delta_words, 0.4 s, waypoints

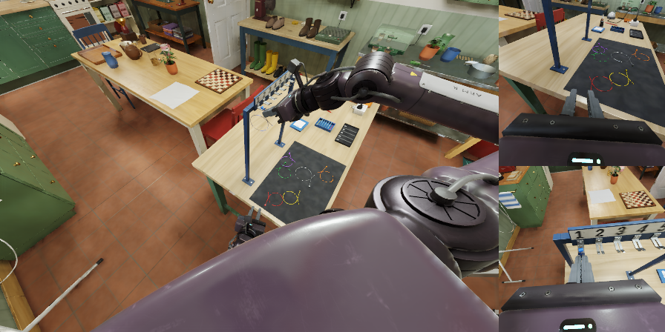R 59 352 455, -62 64 46, 60 0 80, 1. L 28 706 251, 26 47 84, 95 0 -30, 20. Base. Camera 793, 0 82 57, 100 0 0

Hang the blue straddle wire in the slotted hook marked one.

R away 1 open 12 L right 0 B500500500
